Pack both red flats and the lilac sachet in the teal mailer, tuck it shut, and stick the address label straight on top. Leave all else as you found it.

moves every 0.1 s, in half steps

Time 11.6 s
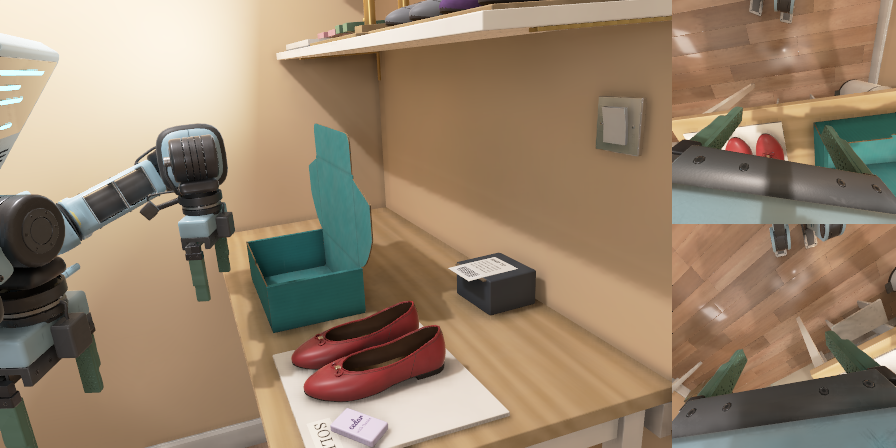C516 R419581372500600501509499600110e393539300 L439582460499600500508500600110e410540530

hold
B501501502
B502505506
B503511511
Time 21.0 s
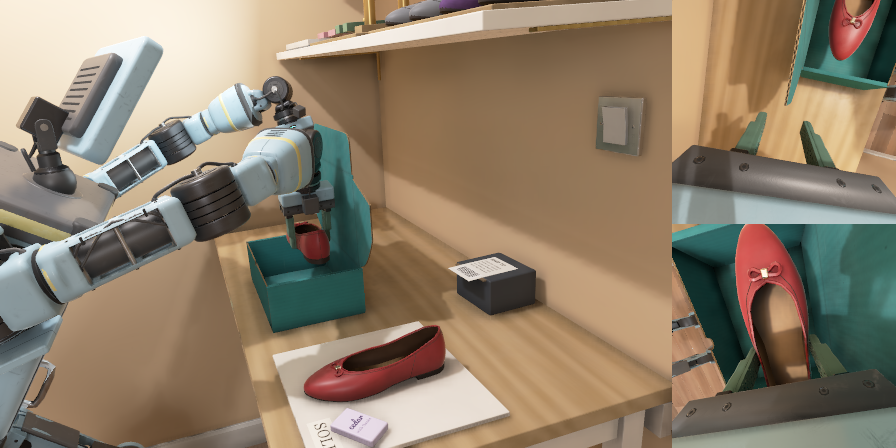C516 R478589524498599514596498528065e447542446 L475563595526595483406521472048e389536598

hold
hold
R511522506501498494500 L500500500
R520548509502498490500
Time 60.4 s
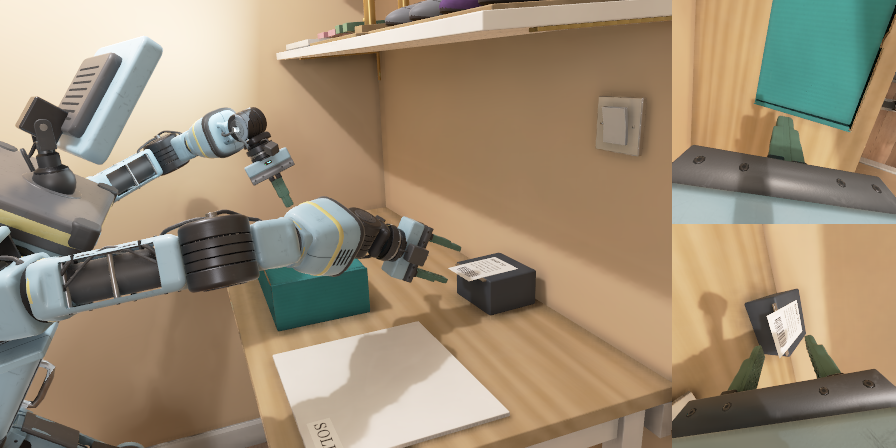C516 R549595493583547530544412516057e454553420 L464578564536593491409533475000e380545607

R534520513
R530520512
R524514508
R515508504
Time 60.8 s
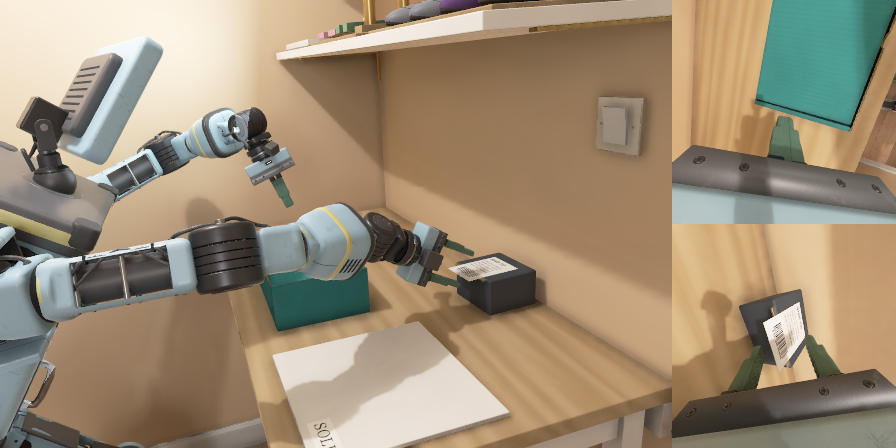C516 R556599496583547530544412516057e454558428 L464578564536593491409533475000e380545607

hold
R500500500
R498498500500500500460
R500498500500500500460
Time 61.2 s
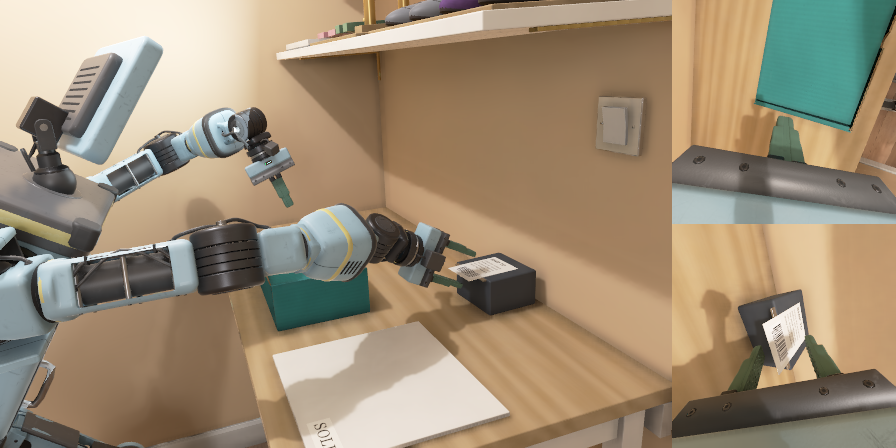C516 R556599496583547530544412516056e454559429 L464578564536593491409533475000e380545607

R500500500500500500460
R500502500500500500460
hold
R500500500
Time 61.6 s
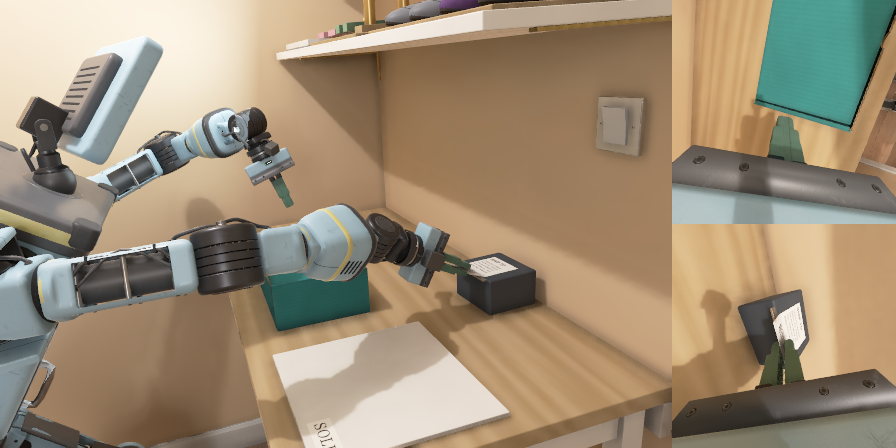C516 R556599496583547530544412516002e454559429 L464578564536593491409533475000e380545607

hold
hold
R496490499
R491474497
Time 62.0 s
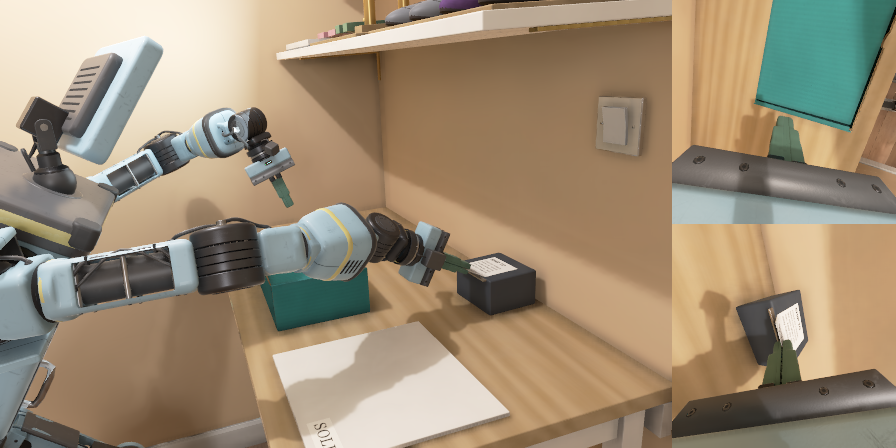C516 R556599496583547530544412516000e454559429 L464578564536593491409533475000e380545607

R483454495
R472446490e497452466 Le500500500
R461438486
R451432481
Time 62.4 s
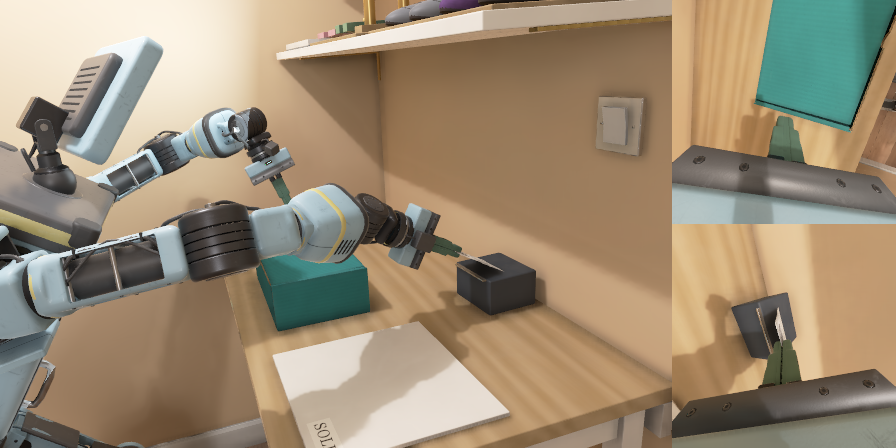C516 R551587494583547530544412516000e453549421 L464578564536593491409533475000e380545607

R444422480
R439420483
R427434499
R416456519498502500500e483456480
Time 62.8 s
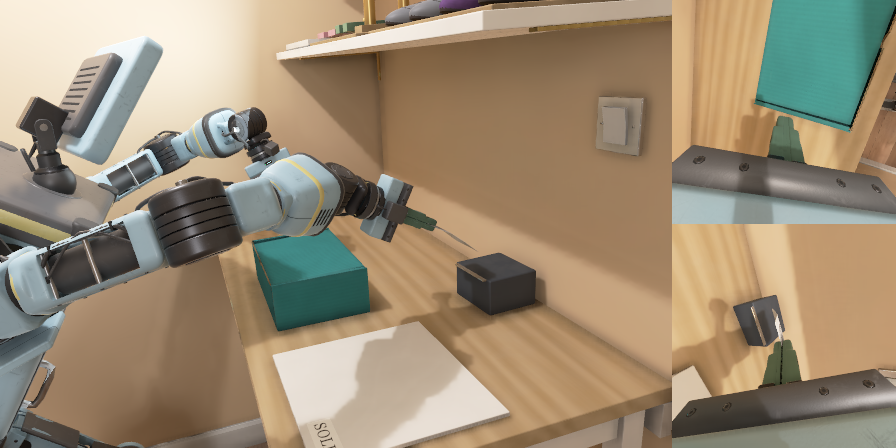C516 R537572491583547530544412516000e450538410 L464578564536593491409533475000e380545607

R411478538e486462502
R407494551500502500500e491470518
R405504553500502500500
R407504553500504500500
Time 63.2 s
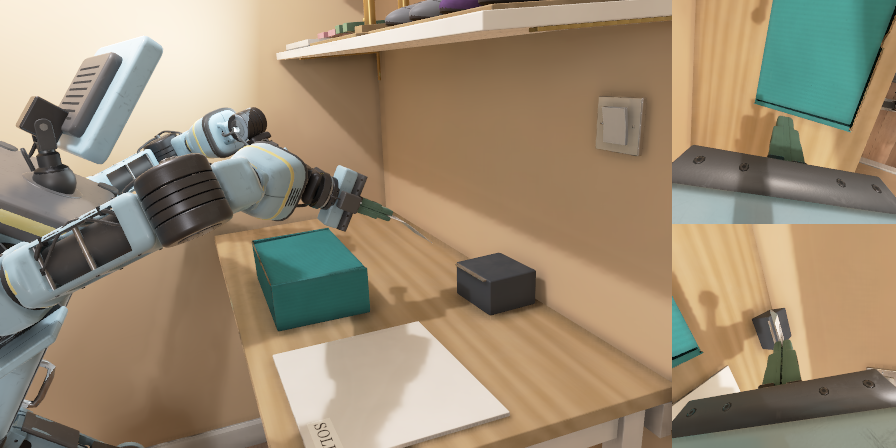C516 R517569500584547528544412515000e448532412 L464578564536593491409533475000e380545607

R407504553
R407502555500504500500
R405502553e490480554
R405504553500502500500e487478559
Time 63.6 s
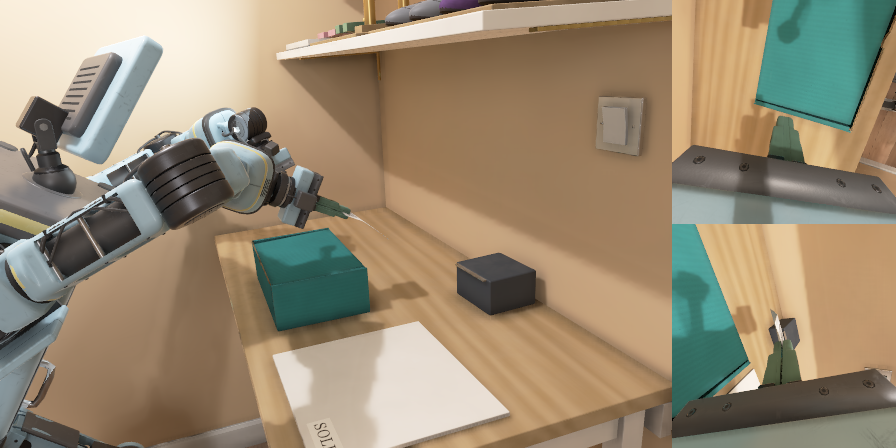C516 R497570512584547526545412514000e446528422 L464578564536593491409533475000e380545607

R411504550500504500500e485480561
R417502549
R426502542
R435504536498502500500
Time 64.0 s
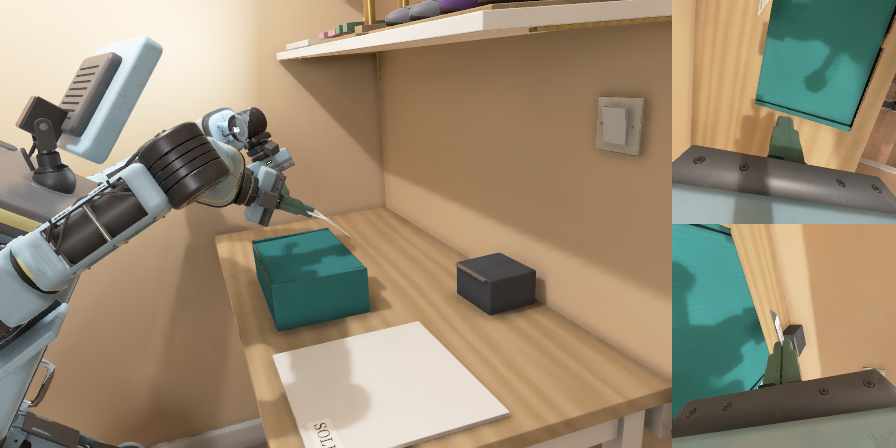C516 R479570522585547525545412513000e443525434 L464578564536593491409533475000e380545607

R448502530
R461502522
R478500512
hold
